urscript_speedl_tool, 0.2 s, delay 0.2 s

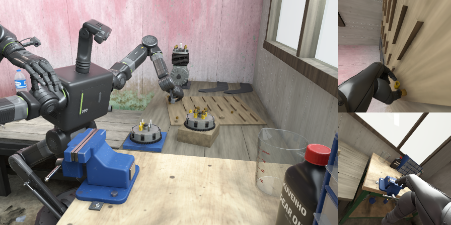R -368 238 821, 30 94 -17, 82 -35 -46, 96, tips 15 -12 123, 21 106 124, 4 106 125, -13 107 122, -28 104 102. L 39 518 1626, -28 71 65, -92 0 -39, 16, tips 15 -25 124, 15 -68 126, 7 -44 74, -10 -40 66, -22 -39 60. Base. Camera 541, 1 34 94, 100 -2 0

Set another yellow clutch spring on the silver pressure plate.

speedl(in_tool([0.000, 0.000, 0.000, 0.00, 0.00, 0.00]), a=5) # right
rq_move(0) # right
set_thumb([0.000, 0.000, 0.000]) # right
set_index([0.000, 0.000, 0.000]) # right
set_middle([0.000, 0.000, 0.000]) # right
set_ring([0.000, 0.000, 0.000]) # right
set_little([0.000, 0.000, 0.000]) # right
speedl(in_tool([0.000, 0.000, 0.000, 0.00, 0.00, 0.00]), a=5) # left
rq_move(230) # left
set_thumb([-0.001, -0.018, 0.000]) # left
set_index([0.000, 0.030, 0.002]) # left
set_middle([0.000, 0.000, 0.000]) # left
set_ring([0.000, 0.000, 0.000]) # left
set_little([0.000, 0.000, 0.000]) # left
set_base([0.000, 0.000, 0.00])
